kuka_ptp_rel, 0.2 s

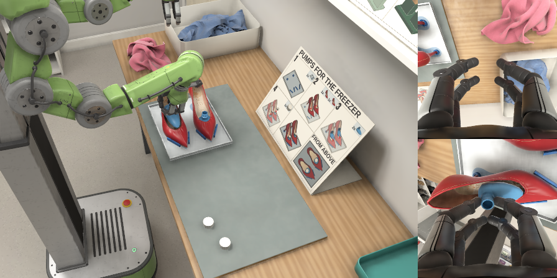R joints -16 -25 61 63 156 136 -135, 368 -2 126, -26 38 -89, 22 -87 -44, 17, tips 18 -16 147, 18 17 147, -18 8 144, -18 -8 144. L joints 20 -17 81 54 106 163 -6, 463 336 260, 0 0 -100, 4 100 0, 29, tips 18 22 147, 18 -22 147, -18 -22 147, -18 22 146. Torso joints 816. Base. Camera 237 -1043 1041, 18 67 -72, 97 -26 0

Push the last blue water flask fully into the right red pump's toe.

R: PTP_REL {A1 0.06, A2 1.29, A3 -2.13, A4 -0.94, A5 1.17, A6 -2.32, A7 0.76}
R: GRIP(1.9)
R: SET_thumb({thumb_x 0.0, thumb_y -2.4, thumb_z 0.2})
R: SET_index({index_x 0.0, index_y 2.2, index_z 0.2})
R: SET_middle({middle_x 0.0, middle_y 1.8, middle_z 1.0})
R: SET_ring({ring_x 0.0, ring_y -1.8, ring_z 1.0})
L: GRIP(29.0)
